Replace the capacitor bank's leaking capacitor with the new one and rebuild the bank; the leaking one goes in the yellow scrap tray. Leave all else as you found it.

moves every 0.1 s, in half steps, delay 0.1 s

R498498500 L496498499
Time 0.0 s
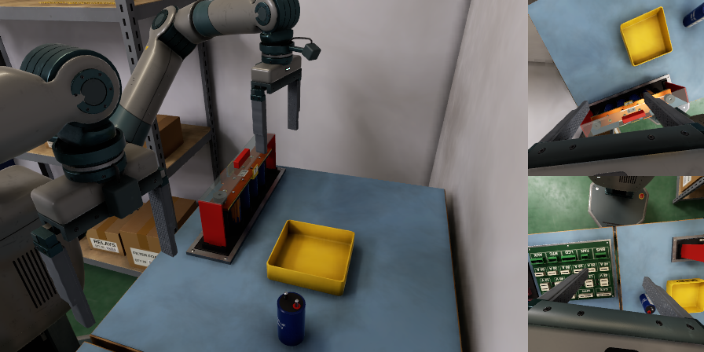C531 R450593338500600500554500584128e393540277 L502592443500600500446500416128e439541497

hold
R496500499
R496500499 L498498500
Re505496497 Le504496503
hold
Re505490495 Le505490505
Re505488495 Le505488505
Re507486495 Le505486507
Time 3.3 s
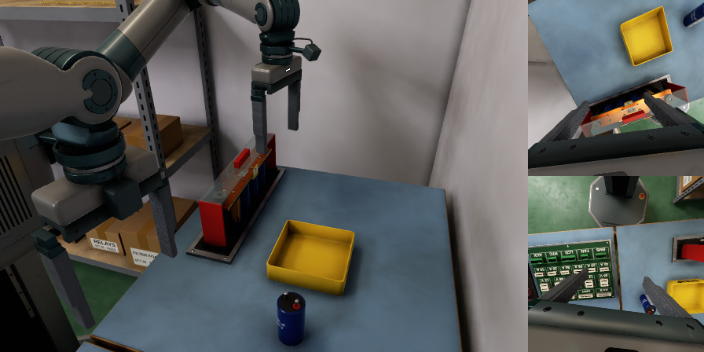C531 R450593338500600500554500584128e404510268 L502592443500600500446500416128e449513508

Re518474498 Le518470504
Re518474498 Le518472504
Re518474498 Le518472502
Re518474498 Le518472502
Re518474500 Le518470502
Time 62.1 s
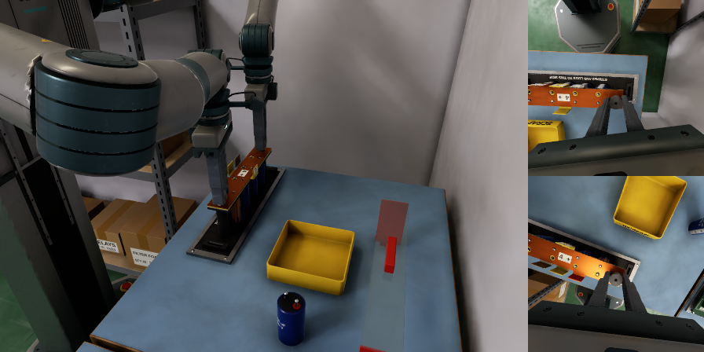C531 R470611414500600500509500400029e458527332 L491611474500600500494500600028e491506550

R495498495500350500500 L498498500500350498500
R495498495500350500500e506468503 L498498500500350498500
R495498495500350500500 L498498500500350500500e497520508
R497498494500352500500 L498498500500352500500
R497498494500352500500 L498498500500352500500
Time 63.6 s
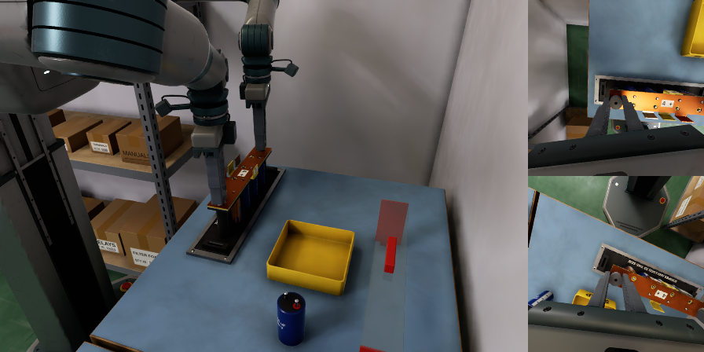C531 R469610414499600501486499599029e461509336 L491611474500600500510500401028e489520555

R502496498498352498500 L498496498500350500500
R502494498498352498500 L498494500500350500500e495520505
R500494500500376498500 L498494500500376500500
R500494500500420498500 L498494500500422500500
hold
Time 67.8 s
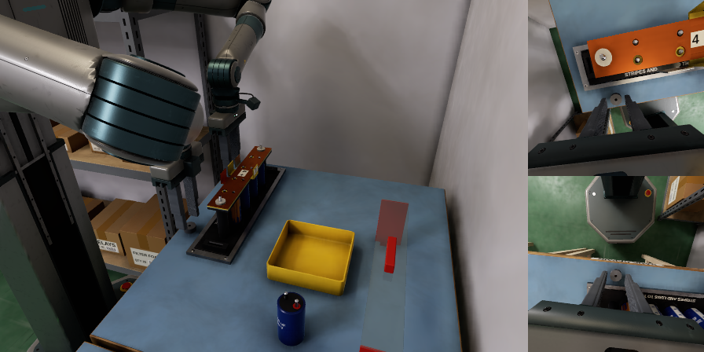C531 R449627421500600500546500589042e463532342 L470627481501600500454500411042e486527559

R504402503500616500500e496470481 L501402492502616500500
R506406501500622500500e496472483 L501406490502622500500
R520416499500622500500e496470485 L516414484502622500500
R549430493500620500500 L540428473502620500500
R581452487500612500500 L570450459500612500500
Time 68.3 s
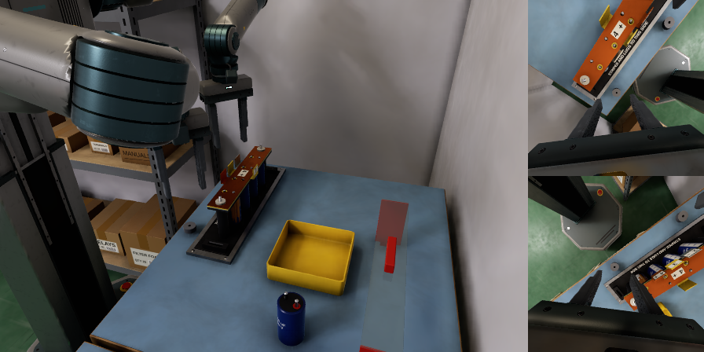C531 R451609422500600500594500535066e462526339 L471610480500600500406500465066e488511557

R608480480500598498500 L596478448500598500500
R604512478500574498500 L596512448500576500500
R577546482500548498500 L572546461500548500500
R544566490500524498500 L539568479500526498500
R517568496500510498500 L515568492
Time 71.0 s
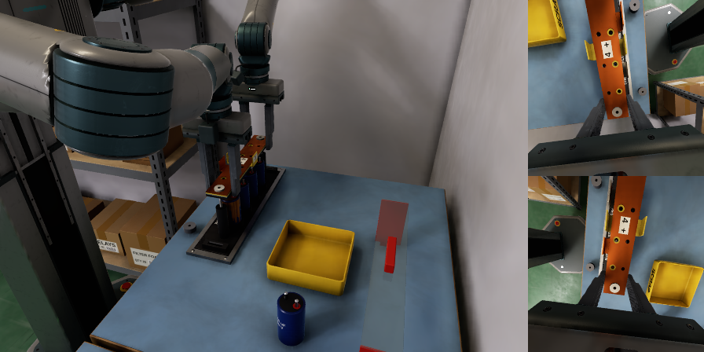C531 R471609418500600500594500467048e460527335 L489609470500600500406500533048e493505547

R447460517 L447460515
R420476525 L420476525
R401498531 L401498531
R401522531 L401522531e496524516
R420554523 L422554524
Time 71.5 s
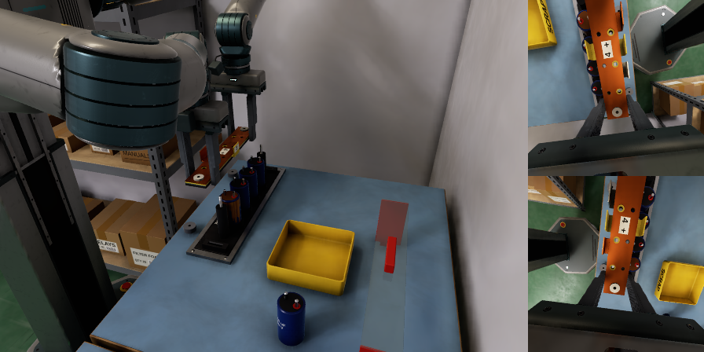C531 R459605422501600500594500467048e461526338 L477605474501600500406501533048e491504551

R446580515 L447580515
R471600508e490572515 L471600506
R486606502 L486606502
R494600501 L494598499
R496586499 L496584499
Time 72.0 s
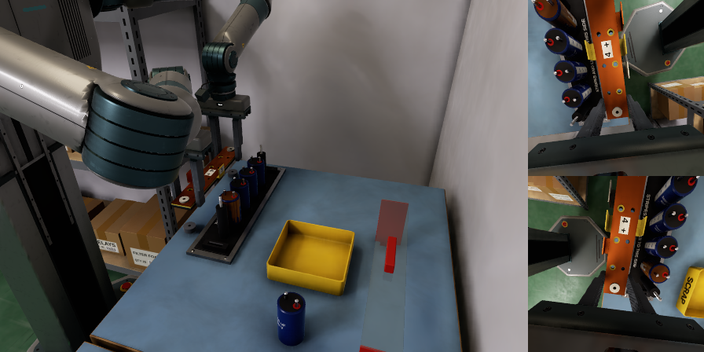C531 R450623425500600500594500466048e461540342 L469623477500600500406500533048e492517550

R496564499 L496564499
R496546497 L496546497
R498528500 L498526500
R498516500 L498514500
hold
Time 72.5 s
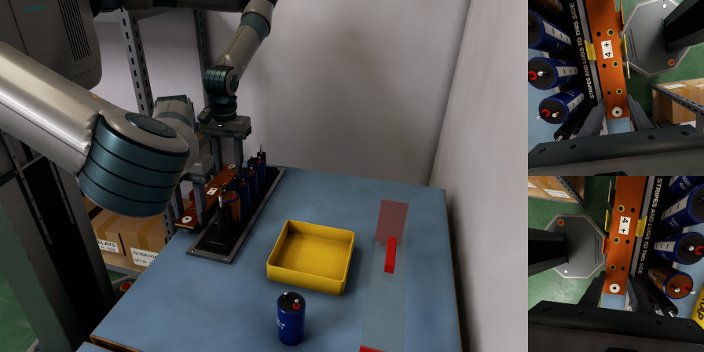C531 R450635425500600500594500466048e457550343 L468635477500600500406500533048e491528548

hold
hold
R496500497500500500516 L498500498500500500516
hold
hold
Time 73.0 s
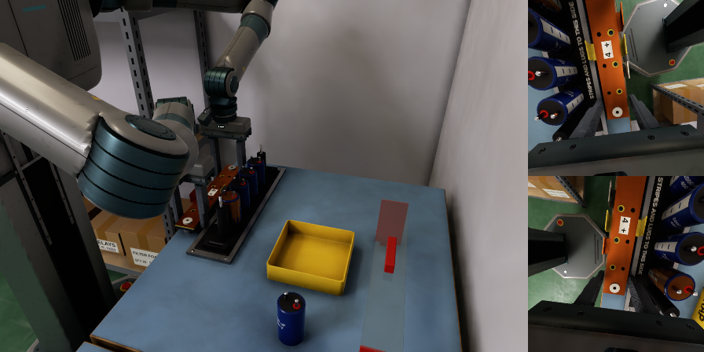C531 R450636425500600500594500466064e457550343 L469636477500600500406500533064e491528548

hold
R498494500 L496498499
R498474500
R498448500
R500414500e520440499 L498498500
R500388500500500500506
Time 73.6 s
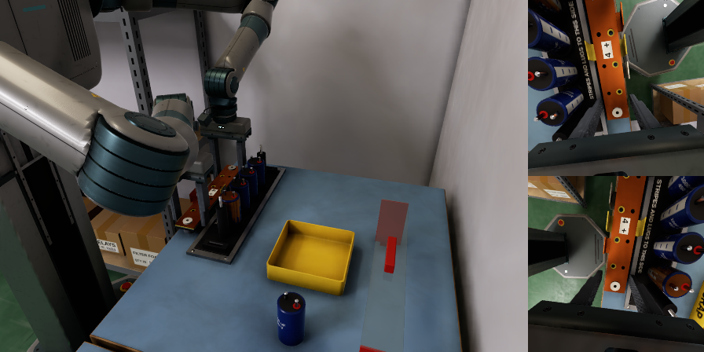C531 R450631425500600500594500466064e459546342 L468636477500600500406500533064e491528548

R504372499
R512372498
R543392498
R575422496
R603460496e503452490
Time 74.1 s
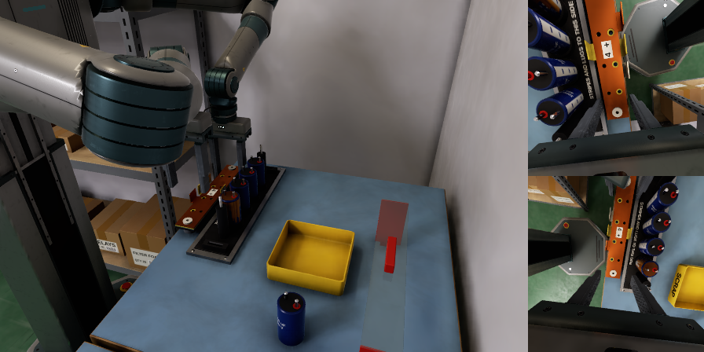C531 R454607425500600500594500466070e462529341 L468636477500600500406500533064e491528548

R614492495
R591520496
R561538496
R529536498
R510524499
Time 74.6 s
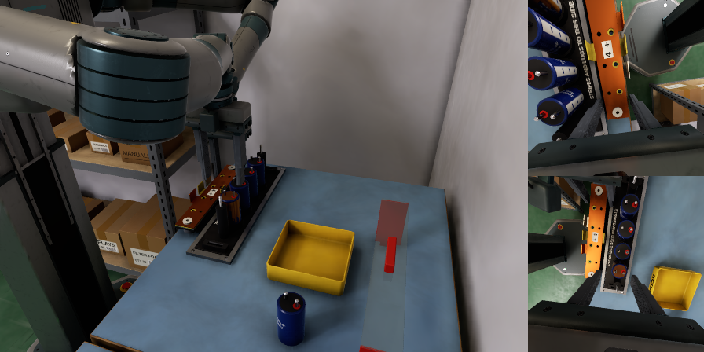C531 R473608424499600500594501466070e463528341 L469636477500600500406500533064e491528548

R502510498
hold
hold
hold
R496524499
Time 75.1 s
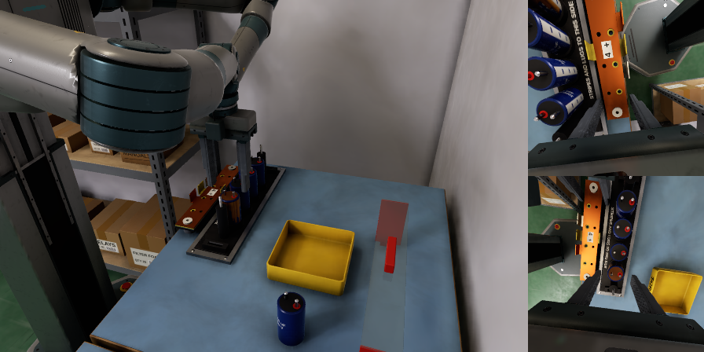C531 R474610424500600500594500466070e462529341 L468636477500600500406500533064e491528548

R496546499
R496566499
R496568497
R498554498
R498534498
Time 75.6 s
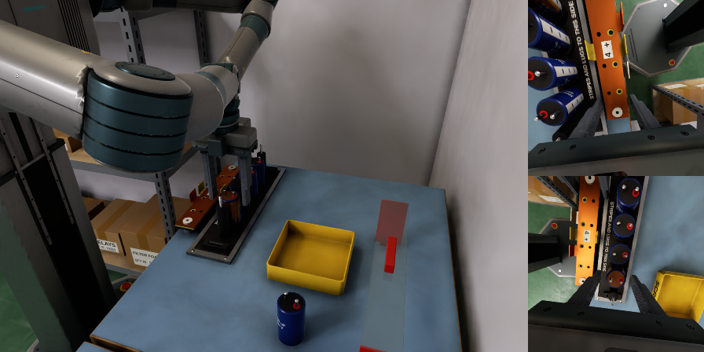C531 R473622424499600500594501466070e461537342 L468636477500600500406500533064e491528548

hold
hold
hold
R498498500500500498460
R498498500500500498460
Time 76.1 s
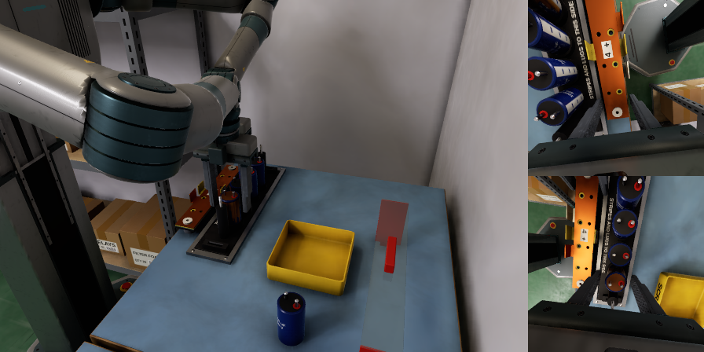C531 R474624424500600500594500466070e461538342 L468636477500600500406500533064e491528548

R496498499500500500460
R498498498500500500490
R498496498500500500490
R498478498500500500490
R498456500
R498424500e510448497
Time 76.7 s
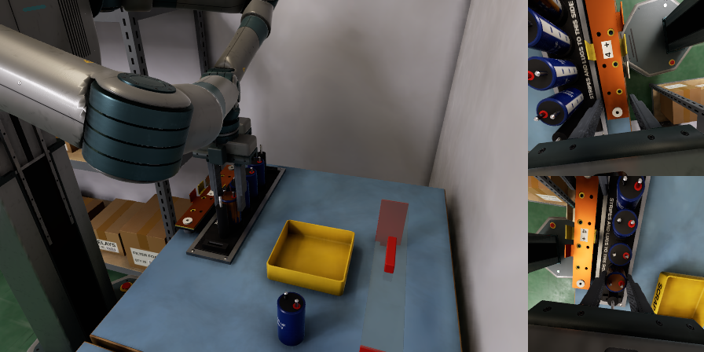C531 R474623424500600500594500466044e461538342 L468636477500600500406500533064e491528548

R498402500
R503380496
R514376490
R539398469
R568430449
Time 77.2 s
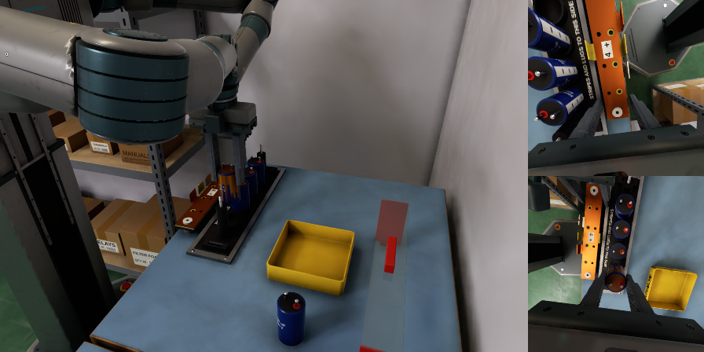C531 R475601423500600500594500466044e463522339 L468636477500600500406500533064e491528548

R592464432
R605486426
R608498422
R610502422e489496480
R610504422e493498489
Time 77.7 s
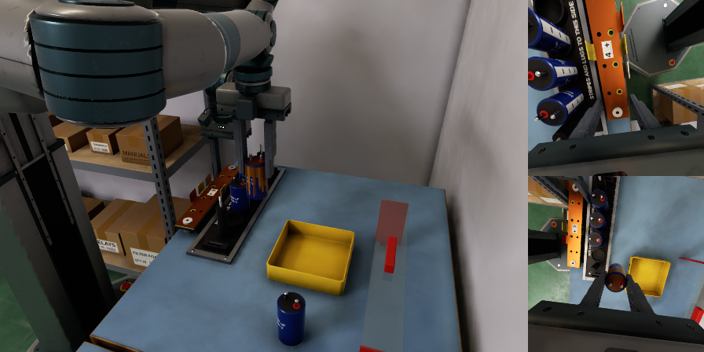C531 R495596409499600500594501466044e459519332 L469636477500600500406500533064e491528548

R608510422e497502495
R597532428e501520504
R583556441e505530511
R556570459e506540515 Le503496496
R531566478
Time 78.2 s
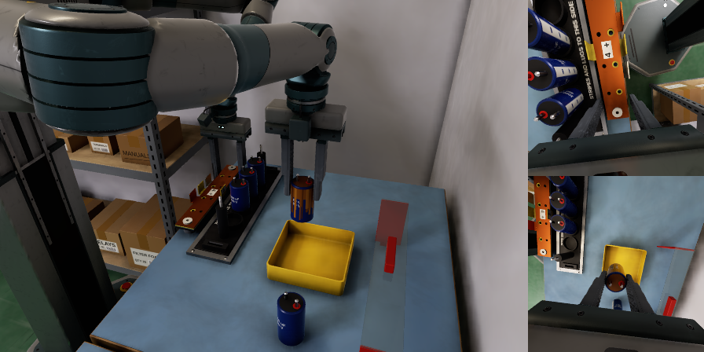C531 R515602395499600501594501466044e459522332 L468636477500600500406500533064e491528548

R511546491
R500528498
R498512500
hold
hold
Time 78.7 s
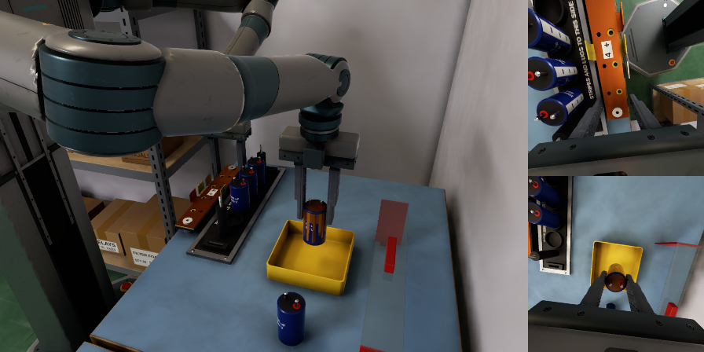C531 R518610393500600500594500466044e459526333 L468636477500600500406500533064e492528548

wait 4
R496496499
hold
R496496499
hold
hold
R498516500
R498536500
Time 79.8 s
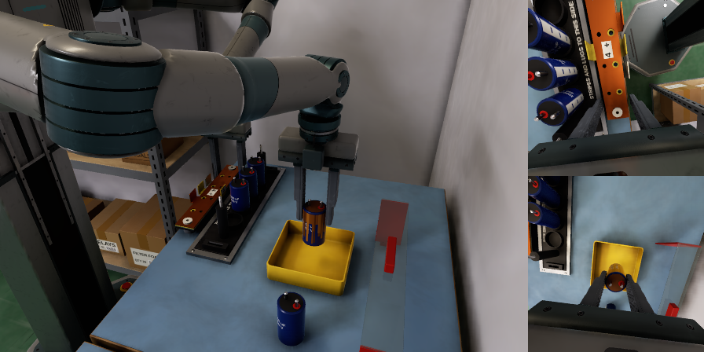C531 R518610393500600500594500466044e459526333 L468636477500600500406500533064e492528548

R496558499
R498566500
R498558500
R498544500
R498526500
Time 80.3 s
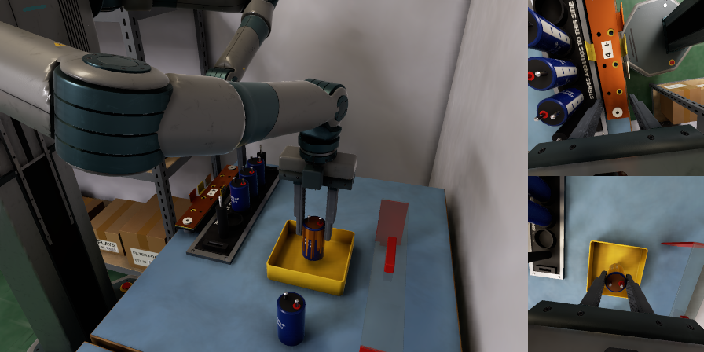C531 R518622393500600500594501466044e458533335 L468636477500600500406500533064e492528548

R496514499
hold
R498500500500500500526
hold
hold
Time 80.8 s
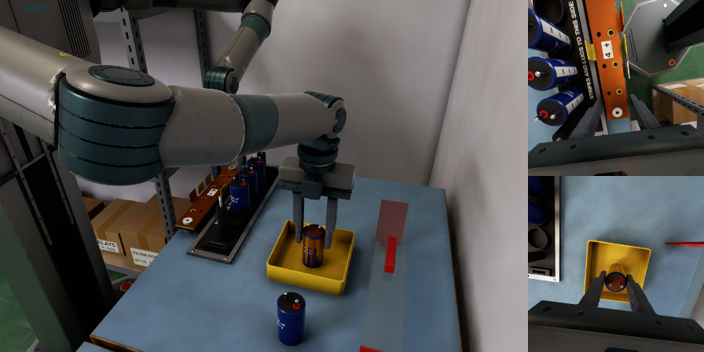C531 R518625393500600500594500466070e458534336 L468636477500600500406500533064e492528548

hold
R496494499
R496472499
R496444497
R495410489500502500500
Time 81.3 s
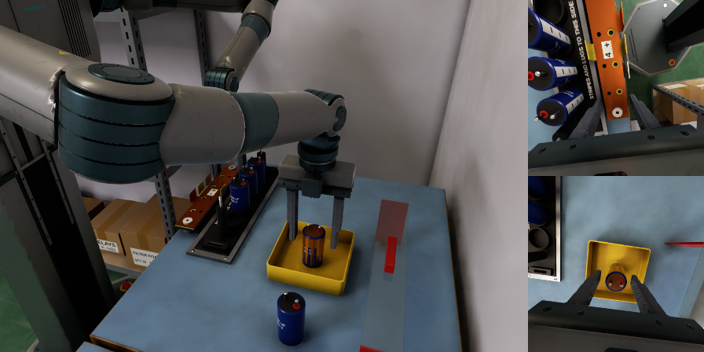C531 R517621393500600500594500466070e458532335 L468636477500600500406500533064e492528548

R489394474500506500500
R478414436500516500500
R465452400500528500500
R457484373500534500500
R454496363500538500500
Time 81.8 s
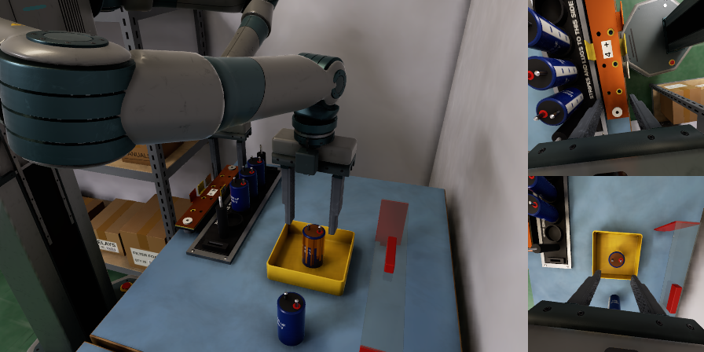C531 R513607379500600500589500455070e451524322 L468636477500600500406500533064e492528548

R454500363500538500500e425490413
R456504367500538500500
R463512390500532500500
R469520415500524502500
R480522451
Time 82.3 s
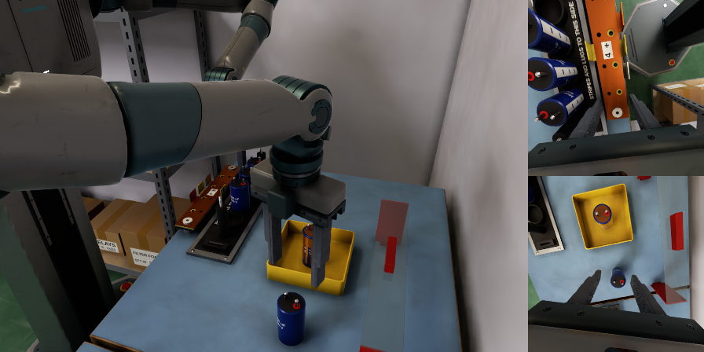C531 R505609354500600500575500434070e436523306 L468636477500600500406500533064e492528548

R491518477
R497510494498502500500
hold
hold
hold
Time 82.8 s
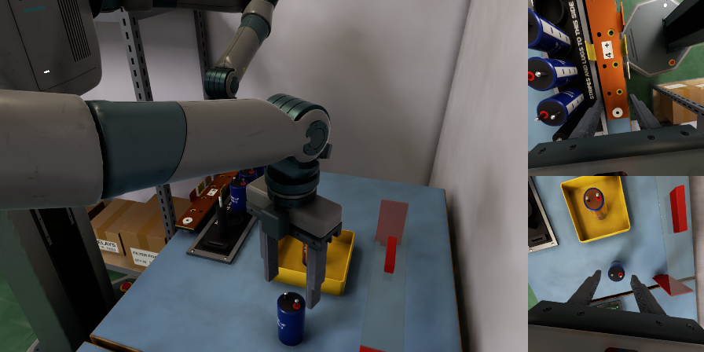C531 R504612351500600500574500432070e434525305 L468636477500600500406500533064e492528548

R498514500
R498532500500502500500
R498552498
R498560498500504500500
R498556498
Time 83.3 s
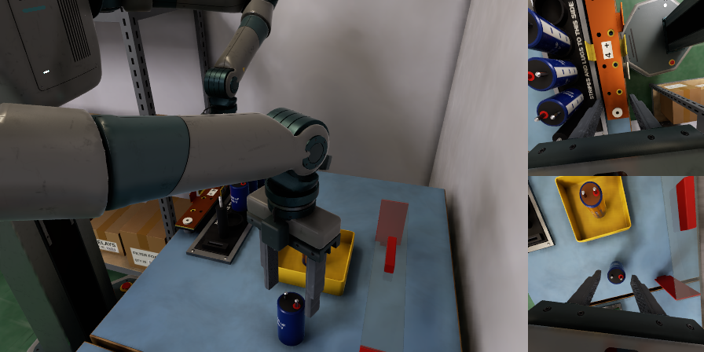C531 R504617351500600500573500432070e435527306 L468636477500600500406500533064e492528548

R498546500
R498530500500502498500
hold
R498506500
hold
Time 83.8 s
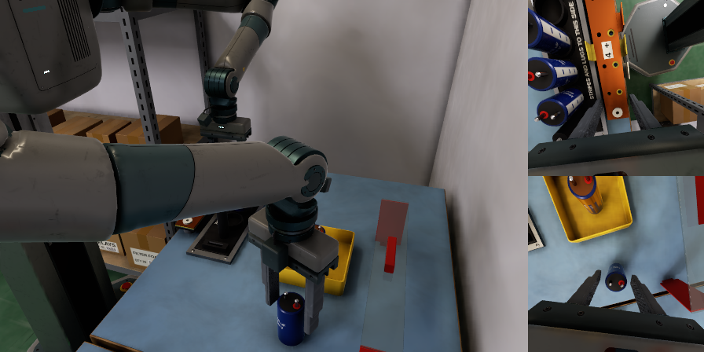C531 R504625351500600500572500430070e435532307 L468636477500600500406500533064e492528548

hold
R498498500500500500460
R498498500500500500460
R498498502500500500460
R498498502500500500490
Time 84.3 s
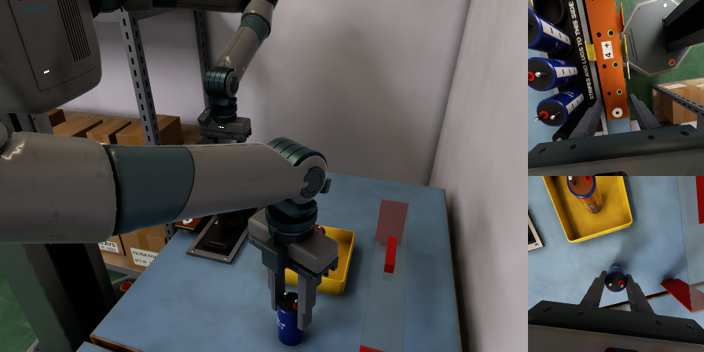C531 R504626351500600500572500430044e435532307 L468636477500600500406500533064e492528548

R498494502500500500490
R498472502500500500490
R498442500500498500500
R500402500500494500500
R497374504500490500500
R492362515500488500500e501432492
R484366532500484500500e505428497
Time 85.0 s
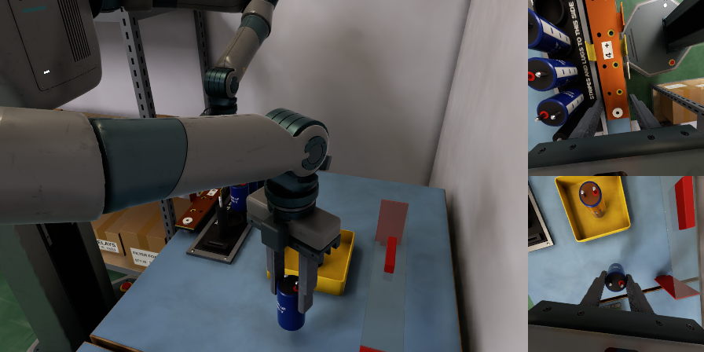C531 R504610351500600500574500433044e433523304 L468636477500600500406500533064e492528548

R471396565500482500500e515446508
R458430597500480502500
R447464622500482502500
R442482631500482502500
R441494635502482500500
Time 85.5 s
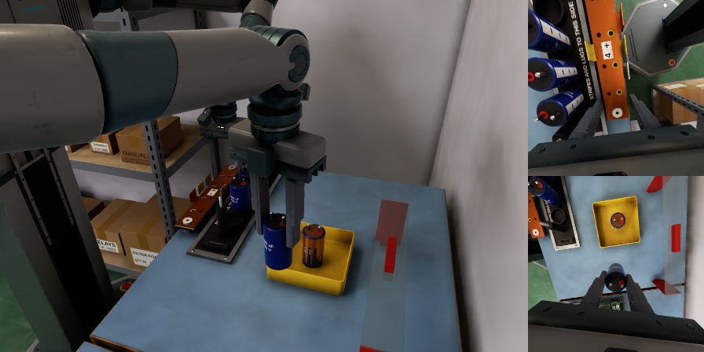C531 R498594364500600500581499442044e437516306 L468636477500600500406500533064e492528548

R439496635502482500500
R439498635502482500500
R439498635500480500500e563504571
R439498635500480500500e566500580
R441498635500482500500
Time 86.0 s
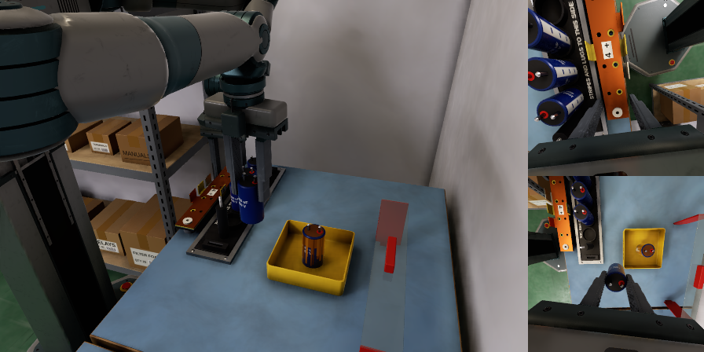C531 R486593395501600500589499454044e451516321 L468636477500600500406500533064e492528548

R439498633502482502500
R442500627502482502500
R452514602502486500500
R466530574500490500500
R480532540
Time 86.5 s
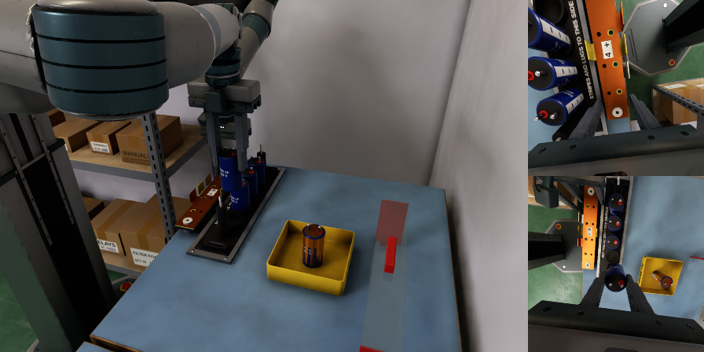C531 R476594419500600500594500465044e461518336 L468636477500600500406500533064e492528548

R492522517
R495510503
hold
hold
hold
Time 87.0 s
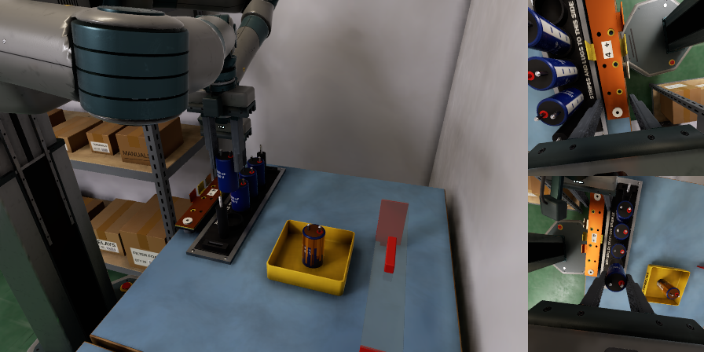C531 R474599424500600500594500467044e463522341 L468636477500600500406500533064e492528548

R496522497
R496550497
R496582497
R496600497e492562501
R498594498
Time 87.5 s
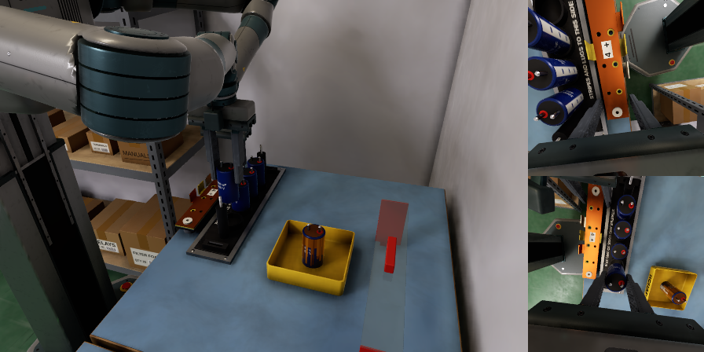C531 R473607424500600500594500467044e463526341 L468636477500600500406500533064e492528548

R496576497
R496556499
R498542500
R498530500
R498518500
